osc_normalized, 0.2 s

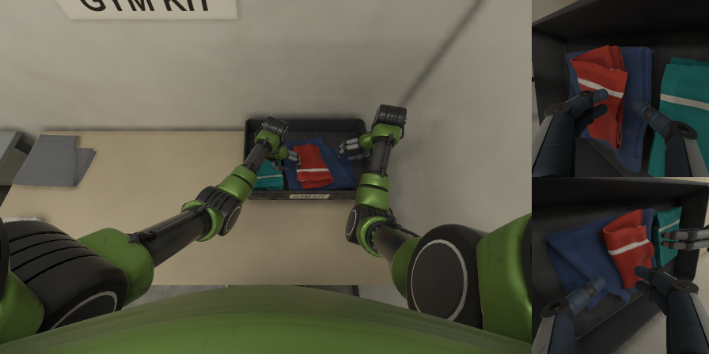R 563 -319 152, 6 53 -85, 9 84 53, 40, tips 0 -29 145, 12 28 147, -12 28 147. L 548 -109 84, -9 -60 -80, -5 80 -59, 34, tips 0 26 145, 12 -25 147, -12 -25 147. Base. Head 0 64. Camera 97 -2 918, 44 0 -90, 0 -100 0

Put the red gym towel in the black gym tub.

[0.000, 0.000, 0.000, 0.000, 0.000, 0.000, 0.37, 0.000, 0.000, 0.000, 0.000, 0.000, 0.000, 0.000, 0.000, 0.000, 0.020, -0.073, -0.083, 0.012, 0.001, -0.032, 0.46, 0.000, 0.000, 0.000, 0.000, 0.000, 0.000, 0.000, 0.000, 0.000, 0.000, 0.000, 0.000, 0.000, 0.000]
